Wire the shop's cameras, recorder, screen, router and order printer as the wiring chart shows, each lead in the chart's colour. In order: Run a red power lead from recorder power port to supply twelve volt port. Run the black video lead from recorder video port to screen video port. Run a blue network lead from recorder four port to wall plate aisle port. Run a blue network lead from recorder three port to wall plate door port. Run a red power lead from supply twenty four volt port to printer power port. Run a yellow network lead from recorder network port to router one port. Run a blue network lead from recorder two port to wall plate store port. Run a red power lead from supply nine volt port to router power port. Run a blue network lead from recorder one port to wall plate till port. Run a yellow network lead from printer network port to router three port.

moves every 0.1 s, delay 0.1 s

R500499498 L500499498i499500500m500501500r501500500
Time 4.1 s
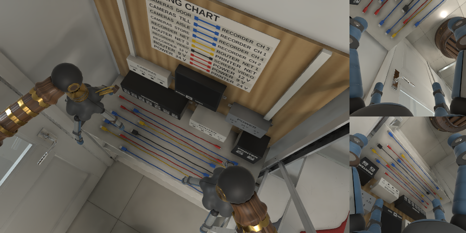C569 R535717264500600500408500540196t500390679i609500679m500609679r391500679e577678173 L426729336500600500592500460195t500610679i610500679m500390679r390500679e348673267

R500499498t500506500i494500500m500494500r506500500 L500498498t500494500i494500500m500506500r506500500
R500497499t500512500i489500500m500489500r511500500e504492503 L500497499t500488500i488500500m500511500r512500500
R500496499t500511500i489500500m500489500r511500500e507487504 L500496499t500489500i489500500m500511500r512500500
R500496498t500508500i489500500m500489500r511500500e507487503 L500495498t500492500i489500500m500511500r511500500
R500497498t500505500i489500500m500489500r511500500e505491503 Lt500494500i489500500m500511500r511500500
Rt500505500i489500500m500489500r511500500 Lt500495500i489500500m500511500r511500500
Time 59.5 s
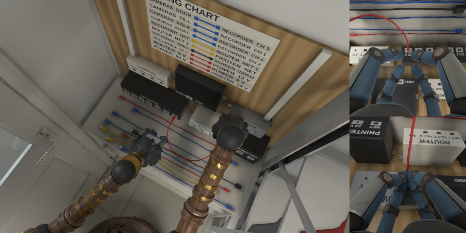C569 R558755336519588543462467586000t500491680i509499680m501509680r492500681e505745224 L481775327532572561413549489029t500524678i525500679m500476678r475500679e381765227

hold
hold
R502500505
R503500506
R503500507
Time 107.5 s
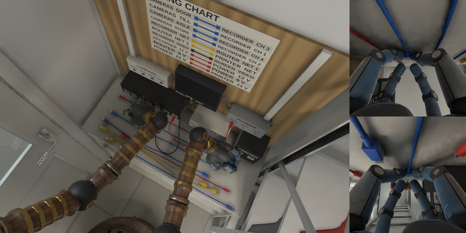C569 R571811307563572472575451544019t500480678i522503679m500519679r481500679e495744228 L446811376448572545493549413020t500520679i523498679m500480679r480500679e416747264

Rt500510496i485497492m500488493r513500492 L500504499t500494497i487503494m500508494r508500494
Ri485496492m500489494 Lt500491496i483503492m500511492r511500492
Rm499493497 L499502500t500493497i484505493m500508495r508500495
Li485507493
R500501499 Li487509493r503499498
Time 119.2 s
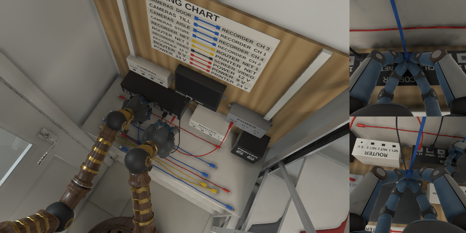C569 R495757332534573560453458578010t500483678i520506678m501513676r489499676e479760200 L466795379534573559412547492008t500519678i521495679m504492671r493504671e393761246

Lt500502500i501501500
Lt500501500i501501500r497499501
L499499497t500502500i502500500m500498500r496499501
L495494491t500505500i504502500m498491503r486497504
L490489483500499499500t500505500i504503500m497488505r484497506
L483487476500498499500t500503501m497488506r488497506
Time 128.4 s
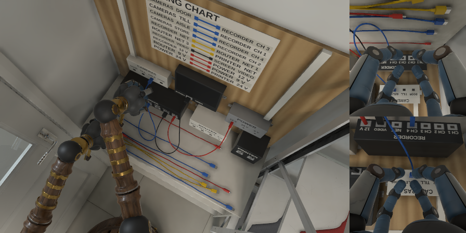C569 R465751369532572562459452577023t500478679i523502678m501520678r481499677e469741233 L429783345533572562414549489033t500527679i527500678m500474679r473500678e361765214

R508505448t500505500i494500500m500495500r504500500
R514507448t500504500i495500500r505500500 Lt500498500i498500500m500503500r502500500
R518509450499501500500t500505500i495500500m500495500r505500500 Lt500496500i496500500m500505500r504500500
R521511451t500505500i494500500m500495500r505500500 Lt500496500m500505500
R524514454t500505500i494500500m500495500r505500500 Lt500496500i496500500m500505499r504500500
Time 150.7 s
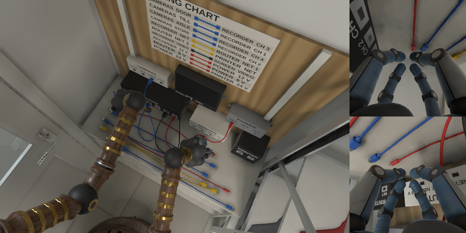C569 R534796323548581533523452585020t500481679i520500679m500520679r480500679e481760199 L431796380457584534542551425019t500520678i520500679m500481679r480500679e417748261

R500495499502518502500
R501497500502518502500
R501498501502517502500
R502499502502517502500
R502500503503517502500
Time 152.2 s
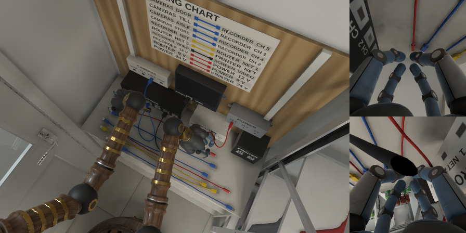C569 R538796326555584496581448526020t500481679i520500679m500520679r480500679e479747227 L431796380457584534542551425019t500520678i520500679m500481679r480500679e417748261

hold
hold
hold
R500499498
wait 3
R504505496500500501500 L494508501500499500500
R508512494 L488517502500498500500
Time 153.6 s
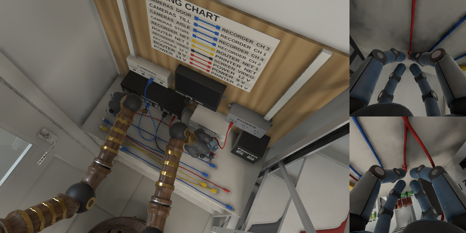C569 R544806324554584495582449526020t500481679i520500679m500520679r480500679e481748225 L425809381457584532545551427019t500520678i520500679m500481679r480500679e414749262

R500510498
R500504499
R500501499
hold
R500499499500501501500
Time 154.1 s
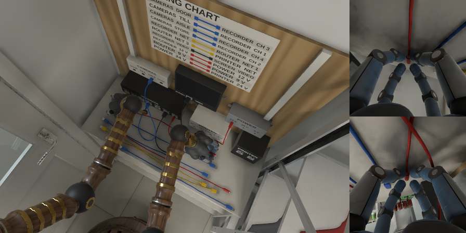C569 R544811323554584496582449526020t500481678i520500679m500520679r480500679e482748224 L425811382457584532545551427019t500520678i520500679m500481679r480500679e414749262

hold
hold
hold
Rt500504501i494500500m500494500r505500500 Lt500496500i495500500m500505500r505500500
hold
Rt500505500i494500499m500494499r506500499 Lt500496500i495500500m500505500r506500500
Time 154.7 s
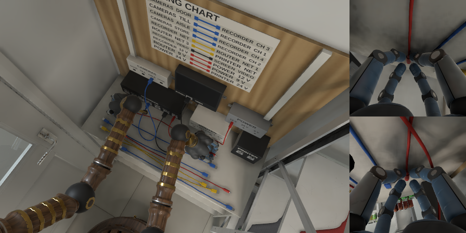C569 R544811323553585495583450525015t500483679i517500680m500518680r482500679e482748225 L425811382457584532545551427015t500518679i518500679m500483679r482500679e414749262

Rt500506499i494500499m500493499r506500499 Lt500496501i495500500m500506500r506500500
Rt500506500i494500500r505500500 Lt500496501i495500500m500505500r506500500
Rt500505500i495500500m500495500r505500500 Lt500495500i494500500m500506500r506500500
Rt500506499i493500499m500493499r506500499 Lt500494499i494500499m500507499r507500499
Rt500508498i491500500m500491500r508500500 Lm500505498r505500498
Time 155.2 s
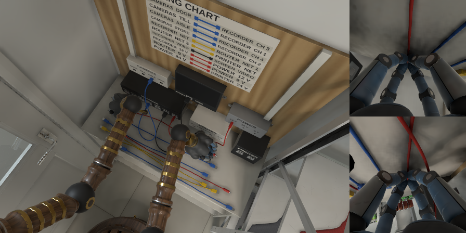C569 R544811323553585495583449525004t500489680i511500680m500512680r488500680e482748225 L425811382457584532545551427005t500512680i512500680m500488681r488500681e414749262

Rt500508500i491500500m500490500r509500501 Lt500494497i492500496m500509495r509500495
R500500498t500508499i491501498m501490498r511500498 Lt500494497i491500496m500509495r510500495
Rt500510494i484501493m501482493r517499493
Rt500511493m500481491r518499492 Li492500496
Lt500494497
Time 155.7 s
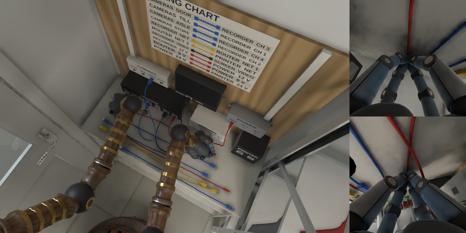C569 R544811323553584495582449525001t500491682i509499683m500511684r489501684e482748225 L425811382457584532545551427003t500511680i511500681m500489681r489500681e414749262

Lr509501495
Li492501496
Lt500495497i493501496
Lm501508496
hold
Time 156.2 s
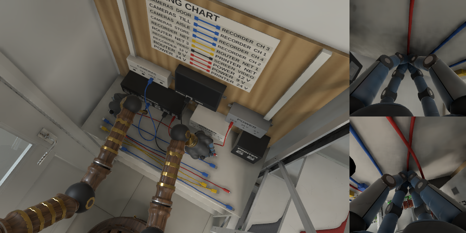C569 R544811323553584495582449525002t500490682i509500683m500512684r490501684e482748225 L425811382457584532545551427003t500511680i511500681m500489681r489500681e414749262

Lr508500496
hold
R500500498 Lt500495497
Li493501496
R500499499 L500498498
Lm501507496
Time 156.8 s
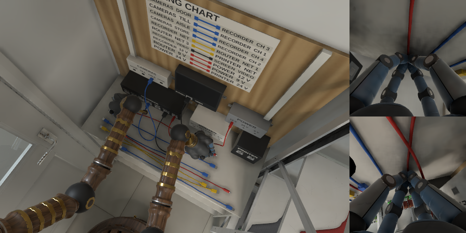C569 R544811323553584495582449525002t500490682i509500684m500512684r490501684e482748225 L425811382457584532545551427003t500512680i511500680m501489681r489500681e414749262

L500498499t500495497
R500498498 L500497499r507500496
Lm501507496
R500498499i483500492m500481491r517499492 L500498499i494501496
R500495499t500513493i481500491m500479490r518499491 L500496499t500496497
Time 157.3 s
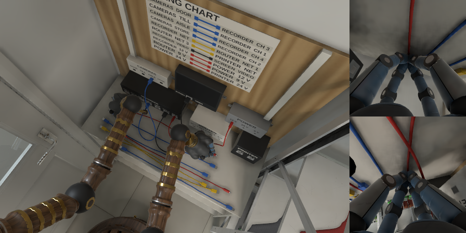C569 R544810323553585495583449525002t500490682i509500684m500512684r490501684e482748225 L425810381457584532545551427003t500512680i511501680m501489680r489500681e414749262

R499491500t500514492i480500490m499478489r520499490 L501491498m501506496
R498489500t500515491i479500489m499477488r521500489 L502488498i494501496r507499496
R498488500t500517490i477501488m499476488r522500488 L502488498
R499488500t500518490i476501487m500476487r524501487 L502488499i494501497r506499496
R499487500t500519490i474501487m500475487r525501487 L501488499
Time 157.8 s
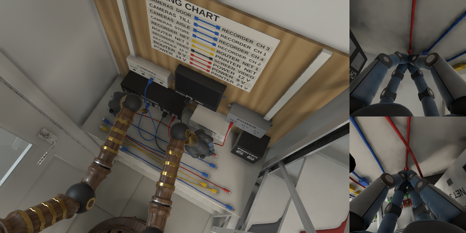C569 R543806324553585495583450525001t500489682i510499684m500509683r490499684e481748225 L426806381457584532545551427003t500512679i512501679m501489680r490500680e415749262

R499490499t500519489i473501485m500474486r526501486 L501490499
Rt500520488i472502484m500473485r528501484 Li494502497
Rt500521488i471502484m500471484r529501484 Lm501506497
Rt500522487i470502483m500470483r530501483
Rt500523487i469501482m500469482r532501482 Lt500496498i494501497r506499497
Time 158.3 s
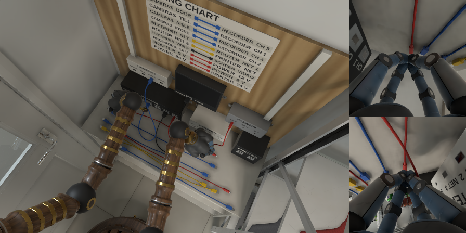C569 R543802324553585495583450525000t500489682i509499683m500509683r490499684e481748225 L426802381457584532545551427003t500512679i512501679m501489680r489500680e415748262

Rt500524486i467501481m500467481r533501481
Rt500525485i466501480m500466480r534501480
Ri465501478m499465478r534501479
Rt500526484i463501477m499463477r536501478
Rt500527483i463502477m500463477r537501477
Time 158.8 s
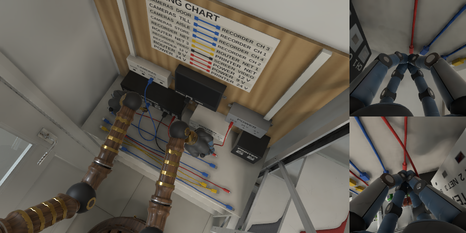C569 R543802324553585495583449525000t500489682i509498683m500508683r491499683e481747225 L426802381457584532545551427003t500512679i512501679m501489680r489500680e415748262

Ri462502476m500462476r538501476 Li495501497
Rt500529482i460502475m500461475r540501475 Lm502505497r506498497
Rt500529481i459502473m500460473r541501473 Lt500497498
Rt500530480i458502472m500459472r542501472
Rt500531480i457502471m500458471r543501471
Rt500532479i456502469m500457470r544502470
Rt500532478i454502468m500456469r545502468 Lt500503499i502501499m501499499r499499499
Rt500533478i453502467m500455468r546502468 Lt500499499i498501499m501502499r501499499
Rt500534477i452502466m499454467r547502466 Lt500499500i498501500
Rt500534476i451502464m499453465r548502465 Lt500499500i498500500m500502500r502499500
Rt500535475i450502463m499452464r549502463 Lt500498499i497500499m500503499
Rt500536475i449502462m499451463r550502463 Lt500498499i496500499m501503499
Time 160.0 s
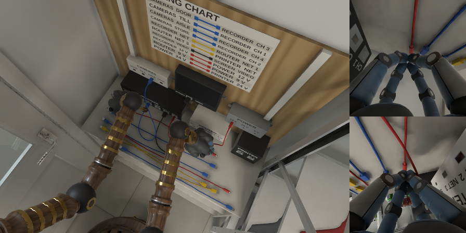C569 R543802324553585495583449525000t500489682i509498683m500507682r491498683e481747225 L426802381457584532545551427006t500514679i513502680m502488680r489499680e415748262

Rt500537474i448502461m500450462r551502461
Ri447502460m500449461r552502460 Lr502499499
Rt500538472i446502458m500449459r553502458 Li496501499
Ri447502458m499448458 Lt500501500i501501499m501499499r498498499
R498498500501499499500t500532477i454502467m499455467r545502467 L501498498t500507499i508501498m501492498r491498499
R496497501t500514488i477502484m500481487r522502484 L503497498t500509499i510500498m501490498r489499499
R496497501t500494498i504503494m500506495r496502495 L504497498t500506500m500492500r492500500
R497497501t500492498i513503498m500515499r485502499 L504497498i504499501m499496501
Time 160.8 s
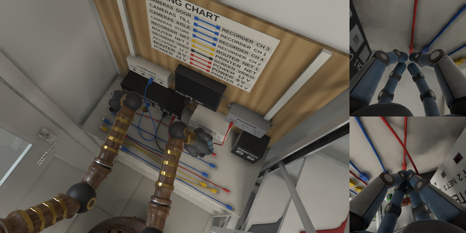C569 R542802324554584496582449526000t500488681i509497683m500507683r491498683e481748225 L427802381457584532545551427017t500519678i517503678m503483678r483497679e415748262

R497498501t500493499i513502499m500515500r488502499 L503498498m498499501r499501501
R497498501i507501499m500507499r493501499 L503498498t500499500i499499500m498500500r500501500
R497498500r499500498 L503498498i499499500m499501500r501501500
R497498500 L504497498t500499500m499501500r501501500
R498498500 Li499499500
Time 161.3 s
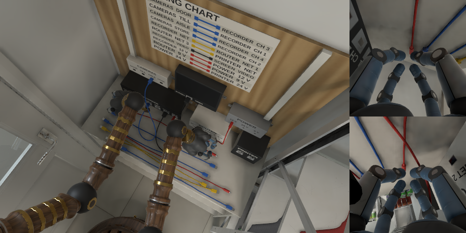C569 R540801325554584496582449526020t500480679i520500679m500520679r480500679e480747225 L429801381457584532545551427023t500521679i521501679m501479679r479498679e416748262

hold
Lt500499500i499499500m499501500r501501500
hold
hold
R502503494 L496503499
R505508488500501499500 L492509500500501500500
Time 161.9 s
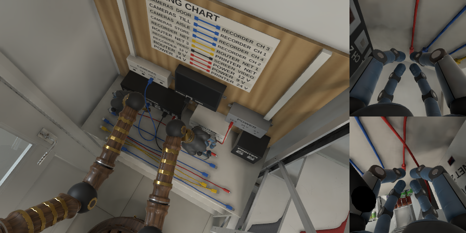C569 R540801325554584496582449526020t500480679i520500678m500520679r480500679e480747226 L429801380457584532545551427020t500520679i520500679m500480679r480500679e417748262

R507512486500502499500 L490515501500502500500
R506512489500502500500 L492517501
R504511494 L495515500
R502510500 L498511499
R502507503 L500506499
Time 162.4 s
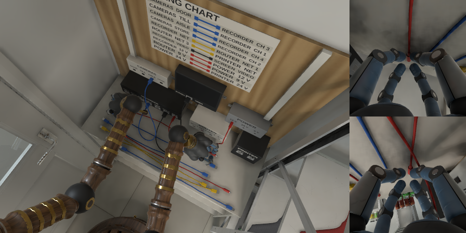C569 R543808321554584495582448524020t500480679i520500678m500520679r480500679e481749222 L425810381457584533544551426020t500520679i520500679m500480679r480500679e414749262

R503504505
R503503504
R502504502i500500501
R501503501
hold
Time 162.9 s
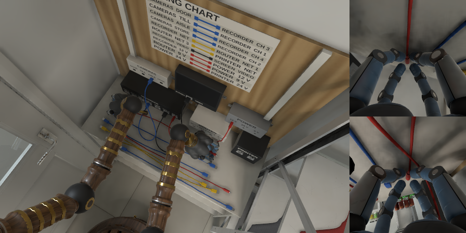C569 R544811323554584494582448524020t500480679i519501679m500520679r480500679e482748225 L426811381457584533544551426020t500520679i520500679m500480679r480500679e414749262

Ri501499500
hold
hold
hold
hold
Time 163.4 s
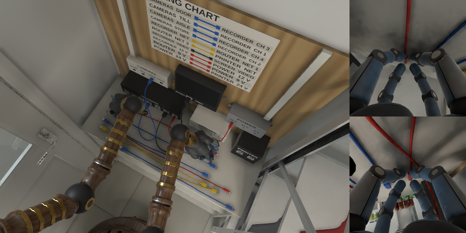C569 R544811323554584495582448524020t500481679i519500679m500520679r480500679e482747225 L426811381457584533544551426020t500520679i520500679m500480679r480500679e414749262

R500497499 L500498499e505497501
R501496500i501499501 L500496500501501500500
R502496501500498500500 L501496501501504500500
R502498502500496500500 L500498502500506500500
R502500502500497500500 L500499502
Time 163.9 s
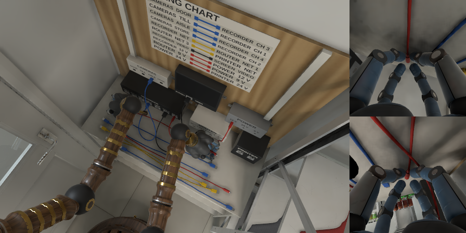C569 R545810324554584496582448525020t500480679i520500679m500520679r480500679e482747225 L426810382459584535541552425020t500520679i520500679m500480679r480500679e414750261

R501501501 L501501502
R501502500
R500502500 L500500499
R500501499i501499500
hold
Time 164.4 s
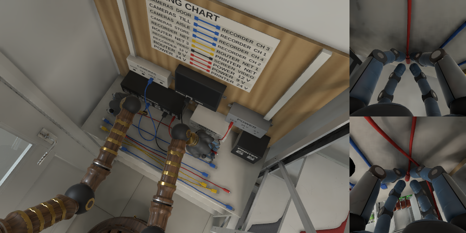C569 R545811325554584497581448527020t500481679i520500679m500520679r480500679e482747226 L426811383459584536539551424020t500520679i520500679m500480679r480500679e414749261

L500499499
Ri500500499
hold
hold
Ri501500501
